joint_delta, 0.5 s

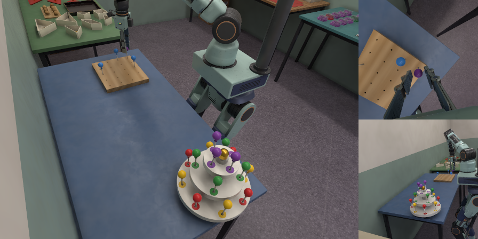R joints 44 54 -33 84 33 52 -47, 275 -519 92, 0 0 -100, -63 -78 0, 40. Torso joints 381. Base. Camera 648 637 701, -40 -59 -70, -86 51 7

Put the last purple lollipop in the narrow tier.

R500500500500500500500481 B500500500
